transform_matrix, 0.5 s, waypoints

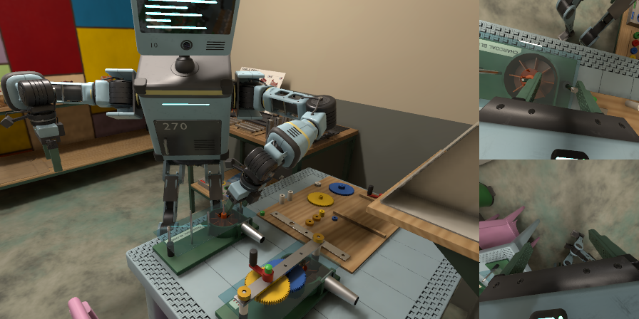R 394 -388 931, 1 0 -100, -81 -58 -1, 110. L 459 168 791, -36 -28 -89, -61 80 0, 65. Base. Camera 1263 96 1308, -91 9 -40, 9 100 2
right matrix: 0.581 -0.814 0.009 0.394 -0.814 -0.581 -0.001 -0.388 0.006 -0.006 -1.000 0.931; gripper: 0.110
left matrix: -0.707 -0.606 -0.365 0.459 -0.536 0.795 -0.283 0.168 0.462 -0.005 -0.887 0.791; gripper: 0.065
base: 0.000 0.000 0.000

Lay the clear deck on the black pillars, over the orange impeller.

right matrix: 0.581 -0.814 0.009 0.393 -0.814 -0.581 -0.001 -0.388 0.006 -0.006 -1.000 0.932
left matrix: -0.703 -0.613 -0.362 0.458 -0.543 0.790 -0.285 0.168 0.460 -0.004 -0.888 0.789; gripper: 0.080
